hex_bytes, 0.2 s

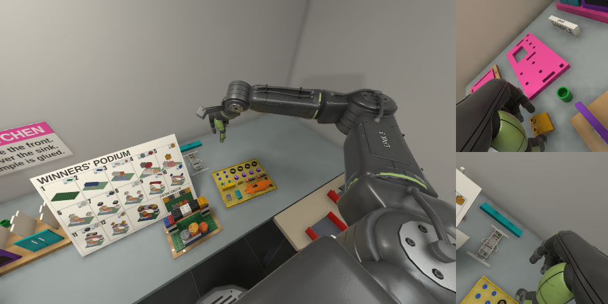R -37 404 505, 0 100 1, -51 0 86, 28, tips 15 17 124, 15 76 125, 6 44 74, -10 40 66, -21 39 59. L -757 623 32, 1 100 1, 92 -1 39, 22, tips 15 -21 124, 15 -73 125, 6 -43 73, -10 -41 65, -21 -39 59. Base. Camera 1438, 0 70 71, 100 0 0

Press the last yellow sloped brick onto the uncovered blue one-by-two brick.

800800800800800800B5B8008008008008008008008008008008008008008008007FE7FA885800800800CE18008418187F77C181880080082680080D80D80080D81A800800800
